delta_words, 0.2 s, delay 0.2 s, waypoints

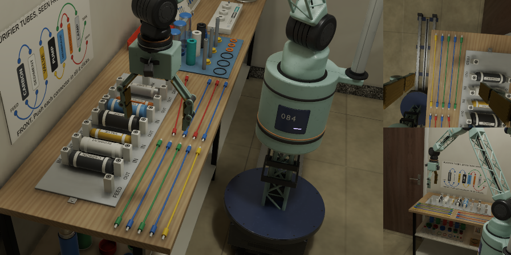R -60 803 1123, 2 100 0, -95 2 31, 162. Base. Camera 1075, 3 59 81, 100 -5 0

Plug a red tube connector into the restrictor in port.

R right 6 down 30 away 48 tipnear 3 cw 22 tipright 13 close 69 B500500500
